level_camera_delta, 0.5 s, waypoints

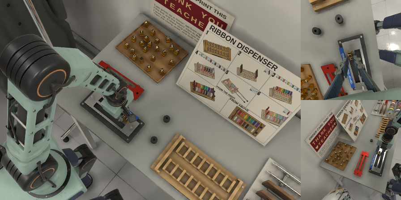R -73 1074 396, 4 100 6, -62 7 -78, 21. Camera 1129, 3 92 39, 100 -3 0

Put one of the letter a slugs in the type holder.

R543474560499519502500
